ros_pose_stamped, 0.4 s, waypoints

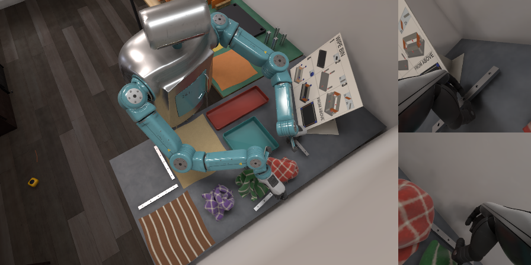R 685 -90 832, 14 -2 -99, 98 -13 14, 22, tips 17 21 107, 17 72 108, 6 44 74. L 623 211 772, 0 0 -100, -36 -93 0, 5, tips 18 -31 106, 18 -57 107, 6 -45 63. Base. Camera 605 -402 1781, -32 30 -90, 74 67 -5
right_pose: {position: {x: 0.6845, y: -0.0897, z: 0.8319}, orientation: {x: 0.751, y: 0.656, z: 0.046, w: 0.053}}
right_gripper: {position: 0.0219}
right_thumb: {thumb_x: 0.0167, thumb_y: 0.0208, thumb_z: 0.1066}
right_index: {index_x: 0.0171, index_y: 0.0718, index_z: 0.1077}
right_middle: {middle_x: 0.0062, middle_y: 0.0435, middle_z: 0.0743}
left_pose: {position: {x: 0.6232, y: 0.2111, z: 0.7722}, orientation: {x: 0.983, y: -0.184, z: 0.001, w: 0.001}}
left_gripper: {position: 0.0050}
left_thumb: {thumb_x: 0.0183, thumb_y: -0.0308, thumb_z: 0.1064}
left_index: {index_x: 0.0185, index_y: -0.0569, index_z: 0.1074}
left_middle: {middle_x: 0.0063, middle_y: -0.0447, middle_z: 0.0626}
base: {forward: 0.0000, left: 0.0000, turn_left: 0.000}

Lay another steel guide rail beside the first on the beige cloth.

right_pose: {position: {x: 0.6900, y: -0.0908, z: 0.7961}, orientation: {x: 0.753, y: 0.654, z: 0.046, w: 0.049}}
right_gripper: {position: 0.0169}
right_thumb: {thumb_x: 0.0166, thumb_y: 0.0245, thumb_z: 0.1066}
right_index: {index_x: 0.0171, index_y: 0.0669, index_z: 0.1077}
right_middle: {middle_x: 0.0062, middle_y: 0.0433, middle_z: 0.0742}
left_pose: {position: {x: 0.6232, y: 0.2111, z: 0.7730}, orientation: {x: 0.982, y: -0.187, z: 0.000, w: 0.000}}
left_gripper: {position: 0.0000}
left_thumb: {thumb_x: 0.0179, thumb_y: -0.0327, thumb_z: 0.1046}
left_index: {index_x: 0.0199, index_y: -0.0505, index_z: 0.1037}
left_middle: {middle_x: 0.0063, middle_y: -0.0447, middle_z: 0.0625}
base: {forward: -0.0001, left: -0.0002, turn_left: 0.000}
